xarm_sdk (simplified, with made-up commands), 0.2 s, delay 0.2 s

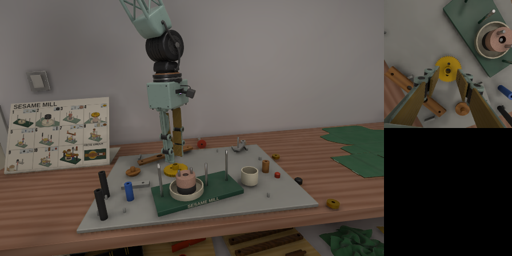R 531 -533 83, -1 0 -100, -85 52 1, 46. Base. Camera -128 -547 372, 95 -7 -30, -10 -99 -6
arm.set_servo_cartesian([530.9, -532.6, 83.1, 179.7, -0.1, -121.3])
arm.set_gripper_position(222)
base.move(0.0, 0.0, 0.0)

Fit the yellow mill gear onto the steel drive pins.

arm.set_servo_cartesian([530.6, -532.5, 73.4, 180.3, -0.2, -121.3])
base.move(0.0, -0.2, 0.0)
